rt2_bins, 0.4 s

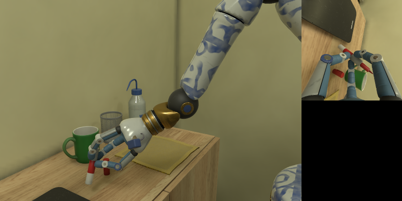R 605 236 89, 66 54 -52, 72 -24 65, 14, tips 0 -13 144, 14 6 145, -15 7 145. Camera 186 637 389, 52 -81 -26, -84 -54 -1

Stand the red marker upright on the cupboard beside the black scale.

0 124 135 123 153 57 155 255 128 128 128 128 128 128 129 129 128
